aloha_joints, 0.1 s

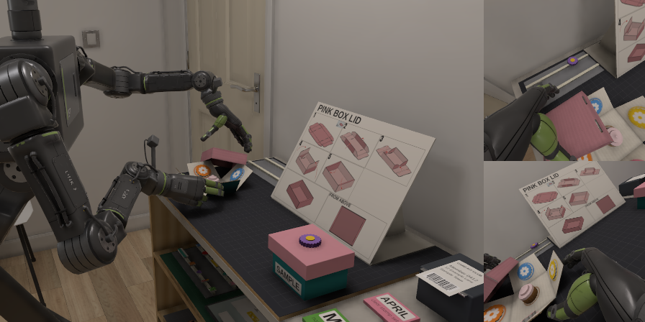R joints 21 16 -74 110 -35 -64 138, 404 103 854, 42 77 -48, 88 -48 0, 83, tips 15 -2 124, 23 96 125, 6 96 125, -10 40 66, -21 39 59. L joints 42 63 -42 95 78 -67 39, 493 316 906, -23 -45 -86, -95 -11 31, 96, tips 15 30 112, 21 -124 112, 4 -124 114, -12 -125 109, -29 -118 91. Torso joints 433. Base. Camera 326 -1167 1362, 14 94 -32, 99 -15 0
[0.730, 1.099, -0.731, 1.652, 1.364, -1.161, 0.685, 1.00, 0.015, 0.030, 0.112, 0.021, -0.124, 0.112, 0.004, -0.124, 0.114, -0.012, -0.125, 0.109, -0.029, -0.118, 0.091, 0.359, 0.276, -1.291, 1.922, -0.609, -1.122, 2.407, 0.86, 0.015, -0.002, 0.124, 0.023, 0.096, 0.125, 0.006, 0.096, 0.125, -0.010, 0.040, 0.066, -0.021, 0.039, 0.059, 0.433, 0.000, 0.000, 0.000]

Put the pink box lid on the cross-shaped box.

[0.717, 1.102, -0.730, 1.651, 1.372, -1.141, 0.638, 1.00, 0.015, 0.030, 0.112, 0.021, -0.124, 0.112, 0.004, -0.125, 0.114, -0.012, -0.125, 0.109, -0.029, -0.120, 0.089, 0.359, 0.277, -1.290, 1.922, -0.608, -1.122, 2.407, 0.86, 0.015, -0.002, 0.124, 0.023, 0.096, 0.125, 0.006, 0.096, 0.125, -0.010, 0.040, 0.066, -0.021, 0.039, 0.060, 0.433, 0.000, 0.000, 0.000]
